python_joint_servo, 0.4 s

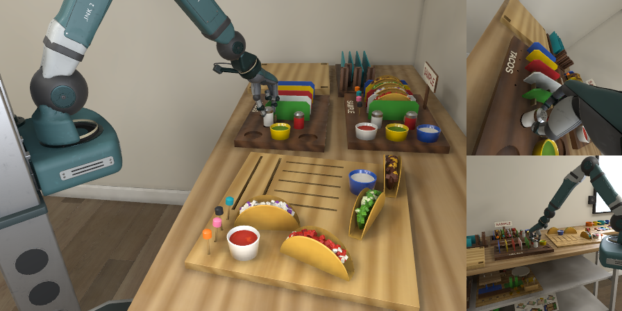R joints 4 26 117 -1 -16, 601 -35 73, 2 -17 -99, 99 14 0, 15, tips 15 26 124, 16 66 125, 7 45 64. Torso joints 618. Base. Camera -63 -893 495, 47 75 -46, 83 -55 -6
arm.servo_j([0.075, 0.452, 2.037, -0.013, -0.275])
arm.gripper.move(0.015)
arm.move_thumb(0.015, 0.026, 0.124)
arm.move_index(0.016, 0.066, 0.125)
arm.move_middle(0.007, 0.045, 0.064)
torso.move(0.618)
base.move(0.000, 0.000, 0.000)

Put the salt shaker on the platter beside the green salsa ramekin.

arm.servo_j([0.075, 0.471, 2.039, -0.033, -0.277])
arm.gripper.move(0.000)
arm.move_thumb(0.016, 0.034, 0.122)
arm.move_index(0.016, 0.059, 0.124)
